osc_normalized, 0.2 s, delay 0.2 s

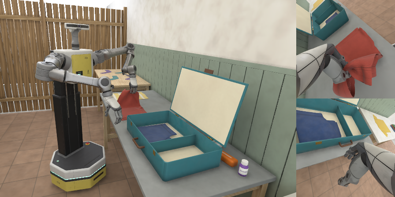R 710 -303 183, -26 0 -97, 97 0 -26, 79, tips 11 3 134, 25 99 135, 7 98 135, -11 100 132. L 431 322 159, -22 16 -96, -77 57 27, 4, tips 15 -25 133, 23 -45 132, 6 -47 133, -11 -51 131. Base. Camera 1449 -1189 685, -46 84 -30, 87 49 5

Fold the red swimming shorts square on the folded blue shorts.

[0.000, 0.000, 0.000, 0.000, 0.000, 0.000, -0.52, 0.000, 0.000, 0.000, 0.000, 0.000, 0.000, 0.000, 0.000, 0.000, 0.000, 0.000, 0.000, 0.116, -0.087, 0.024, 0.059, 0.072, 0.000, 1.00, 0.000, 0.000, 0.000, 0.000, 0.000, 0.000, 0.000, 0.000, 0.000, 0.000, 0.000, 0.000, 0.000, 0.000, 0.000]
